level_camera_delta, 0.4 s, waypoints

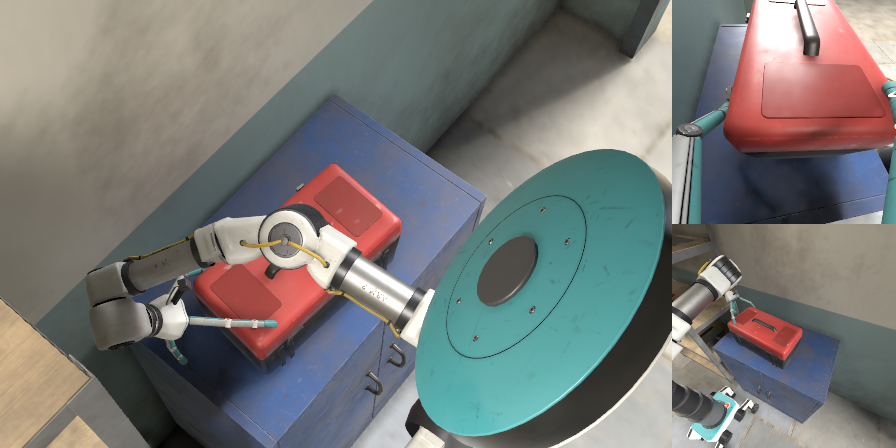R -228 1659 672, 52 75 41, 32 27 -91, 175, tips 0 -89 201, 124 69 173, -120 69 177. Base. Camera 2670, 0 89 46, 100 0 0

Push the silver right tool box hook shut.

R503498508505511505500t500496499i487505506m500500500 B500500500
